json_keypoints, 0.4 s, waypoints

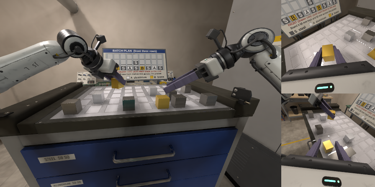R 549 -103 343, 31 76 -57, 93 -38 0, 60. L 660 130 342, 76 -29 -58, -37 -93 -1, 42. Base. Head 2 19. Camera 164 3 448, 94 3 -33, 3 -100 0
{"right": {"points": [511.5, -194.2, 412.0, 511.4, -88.0, 343.1, 585.7, -118.2, 343.2]}, "left": {"points": [569.0, 165.1, 412.2, 648.2, 100.9, 341.7, 671.4, 158.7, 342.6]}, "base": [0.0, 0.0, 0.000], "head": [0.028, 0.331]}

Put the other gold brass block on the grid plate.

{"right": {"points": [510.4, -194.1, 412.5, 510.4, -88.1, 343.6, 584.8, -118.3, 343.8]}, "left": {"points": [532.6, 236.2, 416.5, 574.6, 146.6, 343.7, 614.7, 179.9, 344.5]}, "head": [0.026, 0.332]}
